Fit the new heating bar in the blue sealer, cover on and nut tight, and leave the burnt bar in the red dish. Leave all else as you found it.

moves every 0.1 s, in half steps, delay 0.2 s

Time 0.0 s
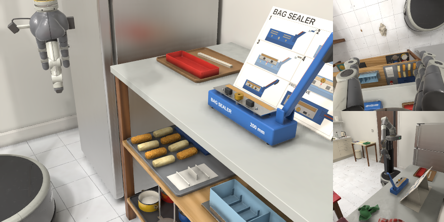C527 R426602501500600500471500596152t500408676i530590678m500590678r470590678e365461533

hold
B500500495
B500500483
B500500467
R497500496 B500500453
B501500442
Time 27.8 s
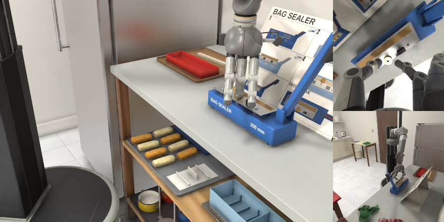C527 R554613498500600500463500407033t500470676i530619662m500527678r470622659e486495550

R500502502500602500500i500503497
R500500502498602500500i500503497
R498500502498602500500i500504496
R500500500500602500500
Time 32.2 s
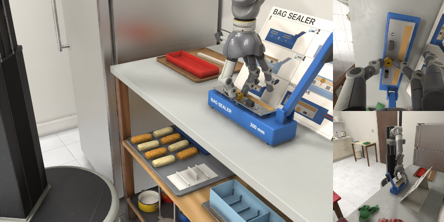C527 R555616499500600500568500573020t500477676i530599675m500520678r470594676e480489529

R498498500500410500500
R500498500500452500500
R500498500500486500500
hold
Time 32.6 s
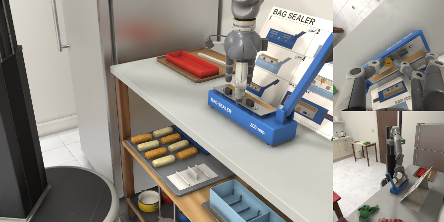C527 R555616499500600500503500600020t500477676i530599675m500521678r470594676e478490525

hold
hold
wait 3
R498496500t500506498m500491497
R498496500500502500500t500501499m500498499
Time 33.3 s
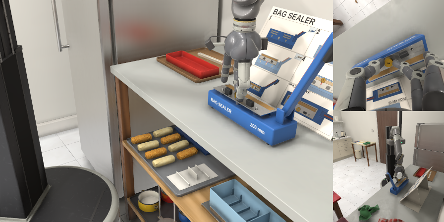C527 R555616499500600500501500600020t500477676i530599675m500521678r470594676e478490525

R500492500500506500500t500499500m500501500
R500486500500512500500t500498500m500502500
R500486502500532500500t500496500m500503500
R498492502500556502500t500494500i500505497m500505500r500506498
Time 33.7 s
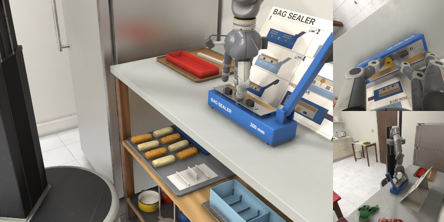C527 R555614499501600500506500600022t500476676i530599675m500522678r470594676e478488525

R500496502500580502500i500514491r500518491
R502498500500598500500i500519487r500520489
R500500500500606500500i500515489r500518488
R500500498500610500500i500512491m500501500r500513490
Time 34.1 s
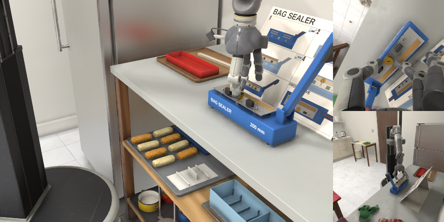C527 R555613499500600500561500579032t500471676i530611668m500527678r470609669e479487529

R500500500500610500500i500508494r500509492
R498500500500608500500i500505496r500506495
R498500500500608500500
R500500500500608500500
